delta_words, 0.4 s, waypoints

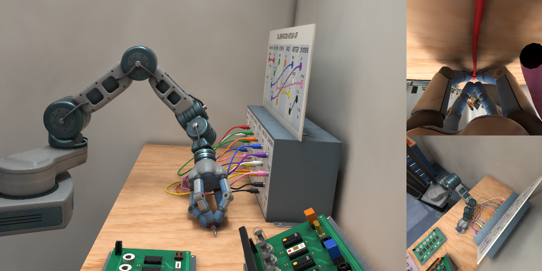R 50 421 884, 15 66 -74, 79 -53 -31, 11, tips 0 -19 157, 19 0 157, 0 11 153, -11 0 153. Base. Camera 447, 1 23 97, 100 -6 0

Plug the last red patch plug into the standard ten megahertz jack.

R left 2 up 16 close 11t500509496i487500494m500496498r504500498
